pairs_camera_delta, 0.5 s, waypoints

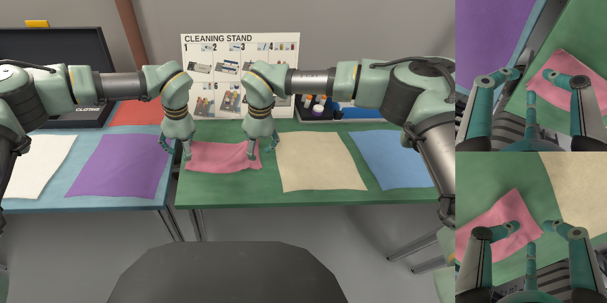R 94 -6 656, 7 65 76, 52 63 -58, 44, tips 0 -30 146, 26 15 146, -26 15 147. L -143 -3 653, -7 65 76, 48 -64 60, 44, tips 0 30 147, 26 -15 147, -26 -14 146. Base. Head 0 48. Camera 534, 0 -67 -75

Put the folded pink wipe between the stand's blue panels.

R: position x=+8 y=-45 z=+24 rotation rx=-1.7 ry=+0.6 rz=-0.6 grip=-1 thumb thumb_x=+0 thumb_y=+0 thumb_z=+0 index index_x=+0 index_y=+0 index_z=+0 middle middle_x=+1 middle_y=+0 middle_z=+0 | L: position x=+16 y=-45 z=+25 rotation rx=-2.1 ry=-0.6 rz=+0.6 grip=+1 thumb thumb_x=+0 thumb_y=+0 thumb_z=+0 index index_x=+0 index_y=+0 index_z=+0 middle middle_x=+0 middle_y=+0 middle_z=+0 | base forward=+0 left=+0 turn_left=+0.0 | head pan=+0.1 tilt=+0.0
